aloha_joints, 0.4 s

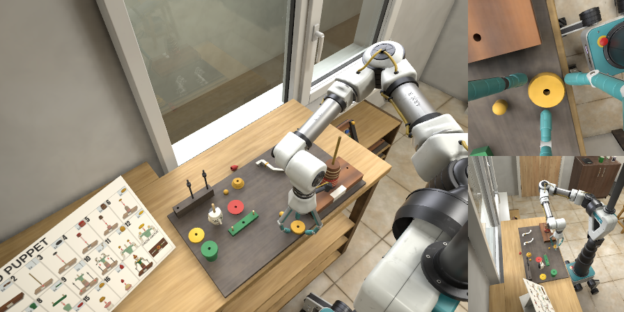R joints 102 40 -116 129 -98 71 139, 324 -97 26, 0 0 -100, -65 76 0, 53, tips 0 -33 199, 29 17 200, -29 17 199. Torso joints 322. Base. Camera 67 329 950, 51 -40 -76, -68 -73 -7
[1.775, 0.697, -2.018, 2.251, -1.709, 1.234, 2.422, 0.31, 0.000, -0.033, 0.199, 0.029, 0.017, 0.200, -0.029, 0.017, 0.199, 0.322, 0.000, 0.000, 0.000]

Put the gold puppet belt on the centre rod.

[1.773, 0.696, -2.018, 2.251, -1.713, 1.232, 2.423, 0.20, 0.000, -0.023, 0.199, 0.020, 0.011, 0.200, -0.020, 0.012, 0.199, 0.322, 0.000, 0.000, 0.000]
